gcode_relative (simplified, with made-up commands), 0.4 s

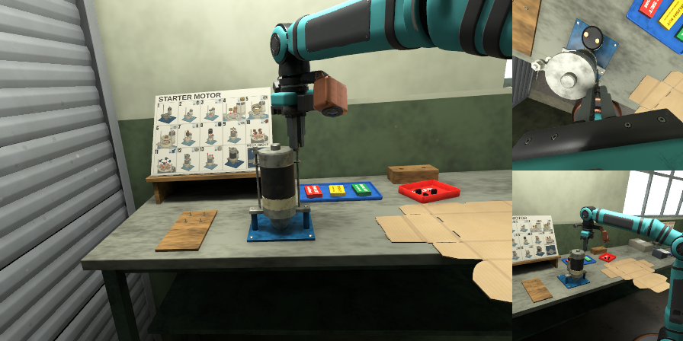R 702 -7 237, 0 0 -100, 23 -97 0, 11. Camera 61 352 385, 90 -35 -28, -38 -92 -8

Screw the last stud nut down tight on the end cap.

G91 G1 X-0.3 Y0.1 Z-0.2 A0.1 B0.1 C40.2 S28.3
